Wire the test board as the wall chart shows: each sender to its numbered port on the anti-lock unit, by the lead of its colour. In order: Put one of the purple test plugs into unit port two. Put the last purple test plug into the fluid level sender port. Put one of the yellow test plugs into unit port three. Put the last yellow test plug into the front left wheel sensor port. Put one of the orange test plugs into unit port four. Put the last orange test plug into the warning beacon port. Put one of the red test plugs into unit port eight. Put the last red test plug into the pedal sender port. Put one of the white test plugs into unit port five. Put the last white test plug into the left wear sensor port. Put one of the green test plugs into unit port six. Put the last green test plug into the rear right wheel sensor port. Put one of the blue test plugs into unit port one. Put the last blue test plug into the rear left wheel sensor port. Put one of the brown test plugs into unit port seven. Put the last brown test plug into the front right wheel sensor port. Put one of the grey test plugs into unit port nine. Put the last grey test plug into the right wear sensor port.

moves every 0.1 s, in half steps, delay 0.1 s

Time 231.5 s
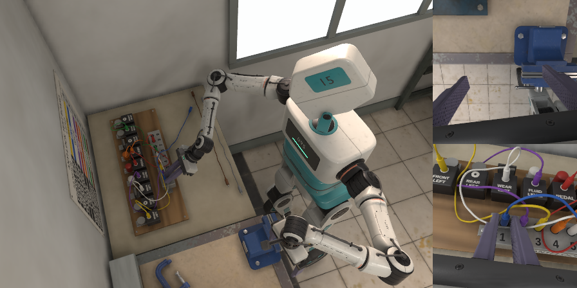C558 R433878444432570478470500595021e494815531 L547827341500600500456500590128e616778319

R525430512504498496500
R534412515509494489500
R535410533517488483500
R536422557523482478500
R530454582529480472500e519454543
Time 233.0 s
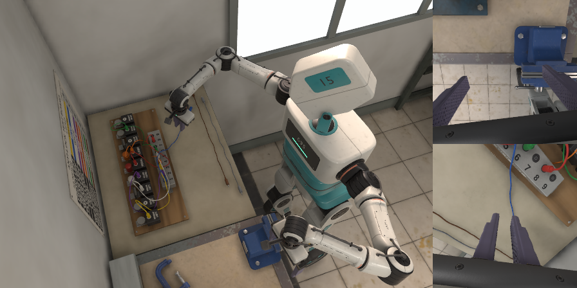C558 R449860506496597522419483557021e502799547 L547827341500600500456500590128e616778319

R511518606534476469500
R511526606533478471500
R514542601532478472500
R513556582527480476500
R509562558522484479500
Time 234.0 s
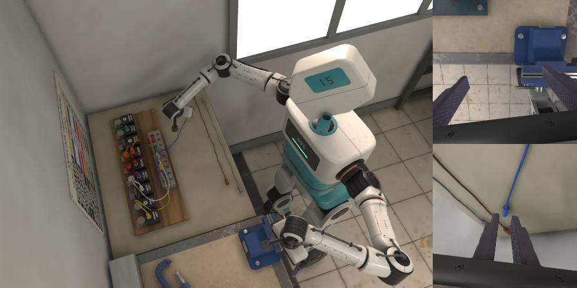C558 R454881541517578560404501527021e500806544 L547827341500600500456500590128e616778319

R499500499
R500502500
R504510513
R509520530
R511530540
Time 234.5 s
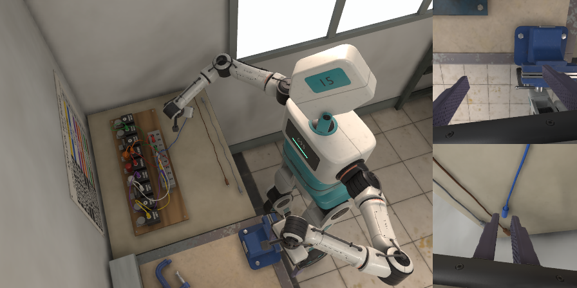C558 R455883544517578560404500527021e501807546 L547827341500600500456500590128e616778319

R509534538
R507532530
R504528518e503500503
R501524507
R500520500
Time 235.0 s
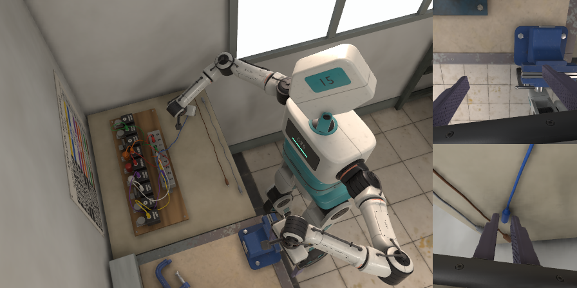C558 R457891551517578560404500527021e503808548 L547827341500600500456500590128e616778319

R500512500
hold
hold
R499502501500500500479
hold
hold
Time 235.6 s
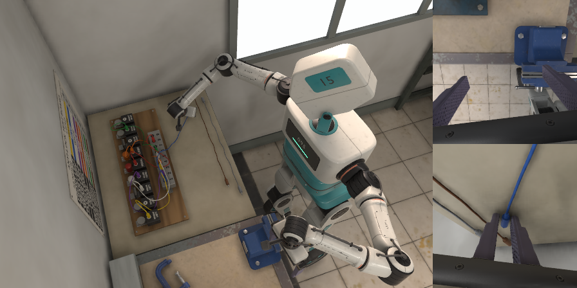C558 R457892551517578560404500527013e503809547 L547827341500600500456500590128e616778319

hold
R500500500
R500480497
R499452493499500501500
R496420487494506508500
R495400483488512514500
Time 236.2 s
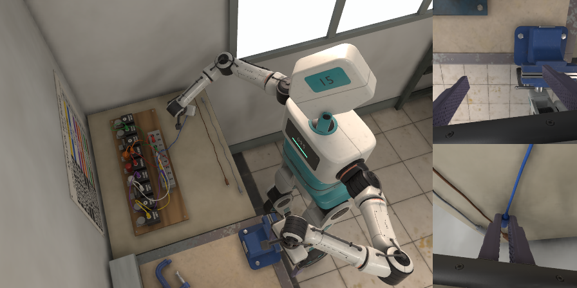C558 R457885549516579560404499527013e505805550 L547827341500600500456500590128e616778319

R489394463483516520500
R481402440481518524500
R472426413480520525500
R464456391477520525500e478478471
R459476381476520526500e475482468
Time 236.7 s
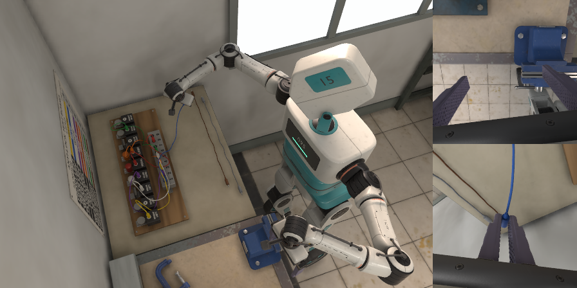C558 R451861533506590543411485544013e505799551 L547827341500600500456500590128e616778319

R458482379474522531500
R459486381474522531500
R459486381473522532500
R459486381473522532500
R461486382473522532500
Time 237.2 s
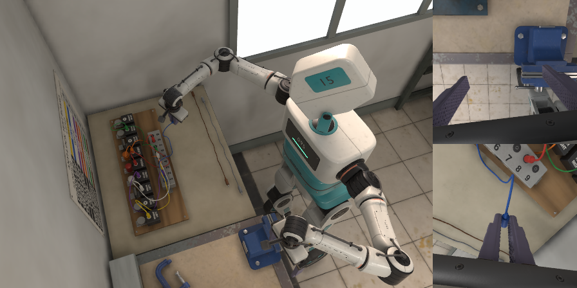C558 R440856500485597521429475566013e499798542 L547827341500600500456500590128e616778319

R461486382473522532500
R459486383471522533500
R459486383471522533500e481498460
R459486383473522532500
R459484381474522531500
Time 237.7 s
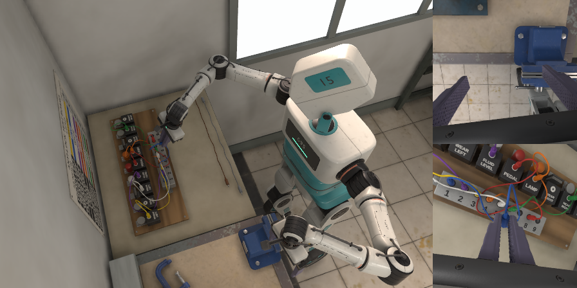C558 R429852468459591503453476585013e493798530 L547827341500600500456500590128e616778319

R459486381474522531500
R459486381474520531500
R459488383476520529500
R459494383477520528500
R459506383477518528500e493516401
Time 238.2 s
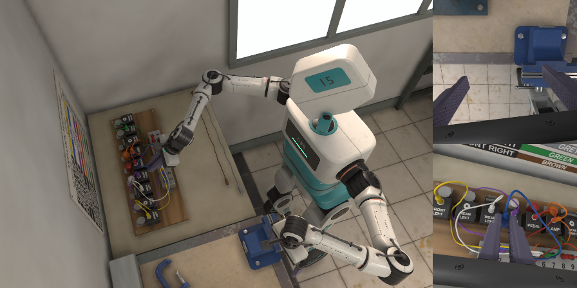C558 R418849435436576494477488597013e487802507 L547827341500600500456500590128e616778319

R468542406480516525500
R477578439483514522500
R489592472488508517500
R496582493
R499564501
